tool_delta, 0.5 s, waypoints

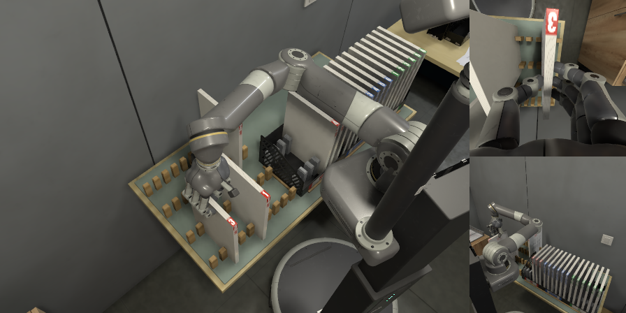R -88 949 521, -5 100 -5, -74 -7 -67, 10, tips 0 -18 176, 30 16 178, 0 16 178, -30 16 178. Base. Camera 1261, -1 82 58, 100 2 0

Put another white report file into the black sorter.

R500503450499501500490t500522490i500489496m500490497r500488495 B500500500
